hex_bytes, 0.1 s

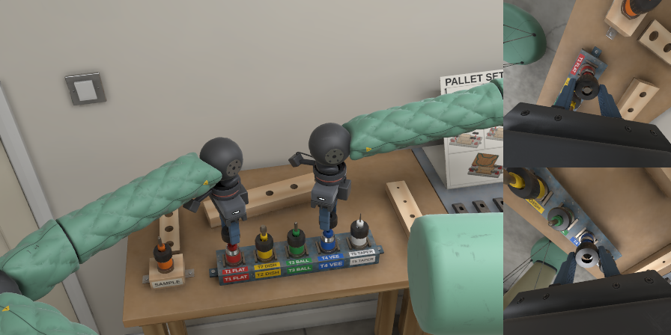R 114 905 921, 0 100 0, 39 0 92, 41. L -108 906 893, 0 100 0, -41 0 91, 41. Base. Camera 1041, -4 63 78, 100 7 0

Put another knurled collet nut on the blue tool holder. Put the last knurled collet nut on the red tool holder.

8057FB857800800800B777FF7FD85B800800800B72800800800
